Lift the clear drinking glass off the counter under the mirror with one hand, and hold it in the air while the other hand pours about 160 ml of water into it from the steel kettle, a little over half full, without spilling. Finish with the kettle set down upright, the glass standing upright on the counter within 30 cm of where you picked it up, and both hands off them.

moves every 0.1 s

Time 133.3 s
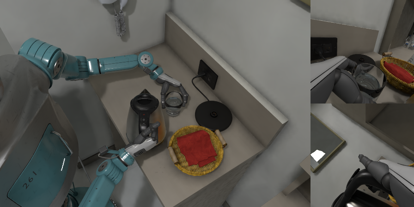C553 R494686373515479597596481481000t567595579i521539576m505541566e438685269 L519719413511563423401500485068t514499625i521416625m504416625e420684429

R500508497500501504500 Lt501501500i500498500m500498500
R500508495498501506500 Lt501503500i500496500m500496500
R499510493497500507500 Lt501510499i500485500m500485500
R500511493496500507500 Lt501512498i500484500m500481500
R500512493495500507500 Li500486499m500482500
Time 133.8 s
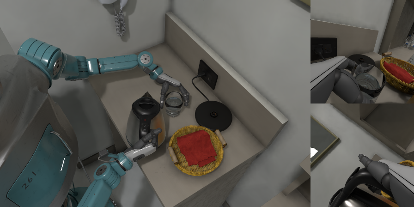C553 R495690370518484597597490480000t567595579i521540576m505542567e435688266 L519718413511563423401500486094t515509624i521401626m504400625e420683429

R500514493494500508500m500501493 Li500493499
R500514494493500507500 L500500501i500495499
R500513496493500506500 L500496503
R500512497494500505500 L500491506
L499486509
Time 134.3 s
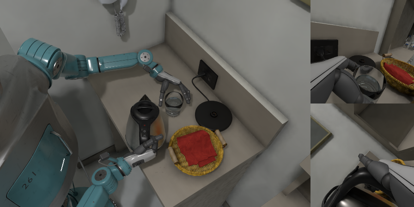C553 R495694366520492598598498480000t568595578i522540576m505542569e432690262 L519716414511563423401500485096t515512623i522395624m504393625e420683430

L498483512
R499506503 L498479514
L498476515
L498472516
L498470516
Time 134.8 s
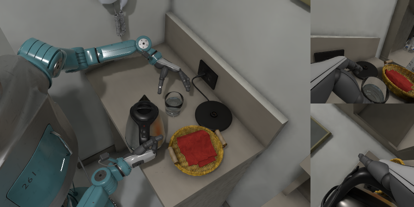C553 R494695366519492598598498480000t568595578i522540576m505541569e432690261 L517703422511563423401500485096t515512623i522395624m504393625e419678435

L498470516
L498473515
R500505502497500501500 L499480511
L499487507
hold
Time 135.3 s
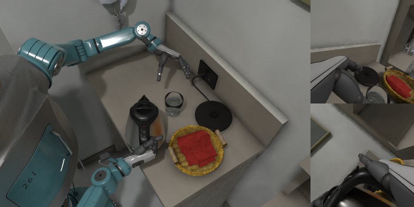C553 R494695366520492598598499480000t568595578i522540576m505542569e431690261 L517692428511563423401500485096t515512623i522395624m504393625e420673440

L500498501
hold
hold
hold
hold
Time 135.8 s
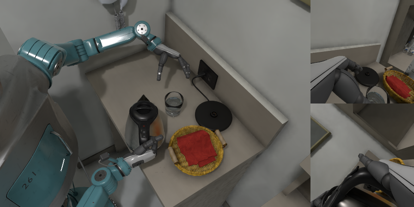C553 R494695366519492598598499481000t568595578i522540575m505541569e431690261 L517692428511563423401500486096t515512623i522395624m504393625e420673440

hold
L501501501
L502501502
L501501501
hold
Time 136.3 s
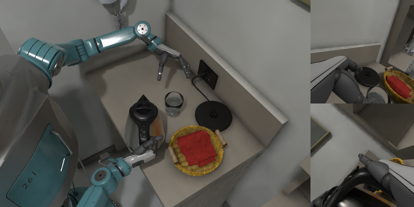C553 R494695366519492598598499481000t568595578i522540575m505541569e431690261 L517692428511563423401500486096t515512623i522395624m504393625e420673440

hold
hold
hold
hold
hold
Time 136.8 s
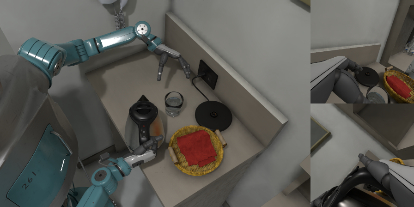C553 R494695366519492598598499481000t568595578i522540575m505541569e431690261 L517692428511563423401500486096t515512623i522395624m504393625e420673440

hold
hold
hold
hold
hold
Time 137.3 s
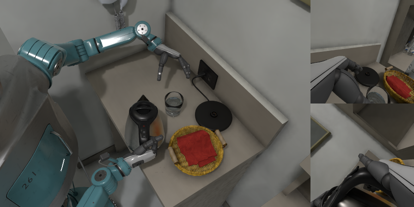C553 R494695366519492598598499481000t568595578i521540575m505541569e431690261 L517692428511563423401500486096t515512623i522395624m504393625e420673440

hold
R500504502
hold
hold
hold
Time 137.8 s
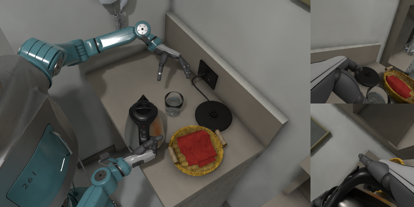C553 R494695366519492598598499481000t568595578i521540575m504541569e431690261 L517692428511563423401500486096t515512623i522395624m504393625e420673440

hold
hold
hold
hold
hold
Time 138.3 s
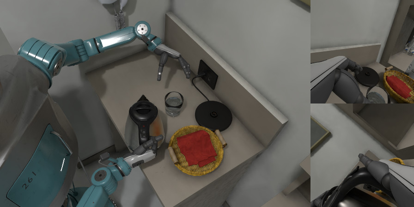C553 R494695366519492598598499481000t568595578i521540575m504541569e431690261 L517692428511563423401500486096t515512623i522395624m504393625e420673440

hold
hold
hold
hold
R500498501501500501500
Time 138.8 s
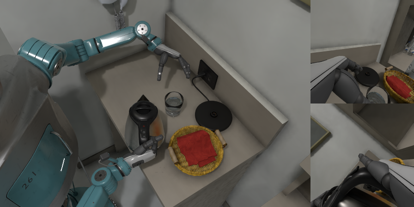C553 R494695366519491598598500481000t568595578i521540575m504541569e431690261 L517692428511563423401500486096t515512623i522395624m504393625e420673440

hold
hold
hold
hold
hold
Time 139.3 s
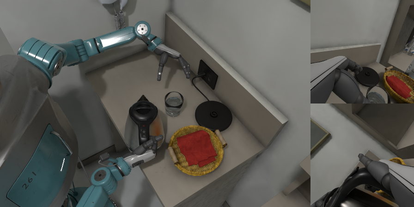C553 R494694366519489598598501481000t568595578i521540575m504541568e431690261 L517692428511563423401500486096t515512623i522395624m504393625e420673440

hold
R500504501497500499500t496501501i501500495m501501494
Ri501507507m501503510
Rt497501501i501523521m500523534
Ri501534527m500539541
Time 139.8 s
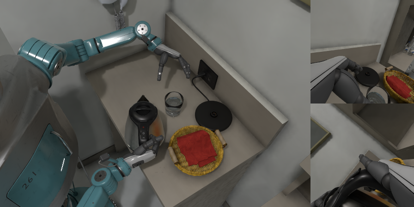C553 R494694366519491598598499481000t565595579i522551589m505549590e431690261 L517692428511563423401500486096t515512623i522395624m504393625e420673440

R500502502t499500501i501532521m500539531
Rt499500501i501519510m500525512
Ri501511503m500511503
Rt499500501m500504501
hold
